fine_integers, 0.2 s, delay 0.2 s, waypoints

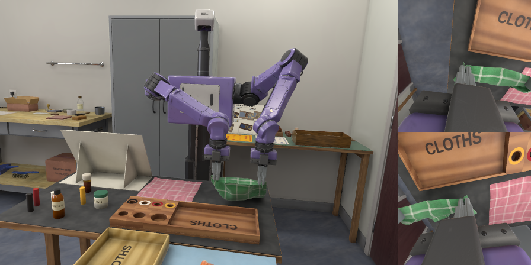R 459 140 140, 0 0 -100, 3 -100 0, 2. L 455 315 139, 1 0 -100, 2 -100 0, 3. Base. Camera 1502 260 533, -96 -18 -20, -19 98 3
45913,14026,13993,-31390,-394,-13,232,45461,31507,13907,31374,335,90,250,0,0,0

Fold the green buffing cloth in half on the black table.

47530,15151,22993,-31459,-415,-10,0,46882,32595,22907,31401,333,24,157,-1,0,-8
